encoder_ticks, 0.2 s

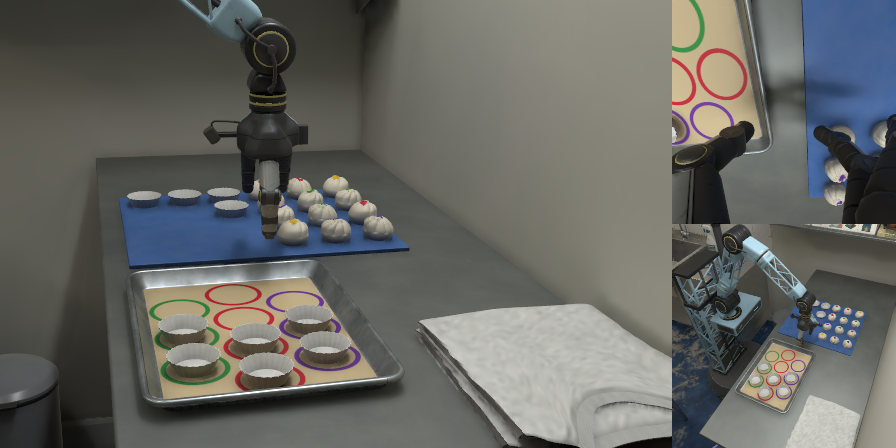R joints 4 18 1 111 1 50 -85, 644 -29 99, 1 2 -100, 15 99 2, 78, tips 0 -52 176, 30 124 157, 0 50 178, -30 124 157. Torso joints 383. Base. Camera 368 -1397 523, 26 92 -30, 96 -27 3
2097,2256,2061,3311,2060,2619,1079,78,0,-52,176,30,124,157,0,50,178,-30,124,157,383,0,0,2048

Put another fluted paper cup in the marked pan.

2061,2254,2095,3314,2045,2618,1049,79,0,-52,176,30,124,157,0,51,178,-30,124,157,383,0,0,2048
